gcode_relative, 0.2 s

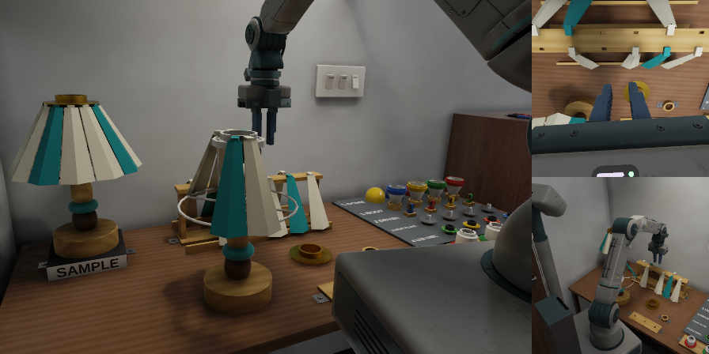R 603 217 1020, 0 0 -100, 31 -95 0, 22. Base. Camera -206 389 1157, 94 -21 -26, -21 -98 2

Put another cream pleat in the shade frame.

G91 G1 X21.5 Y-12.3 Z-23.9 A0.0 B0.1 C-3.1 S22.0
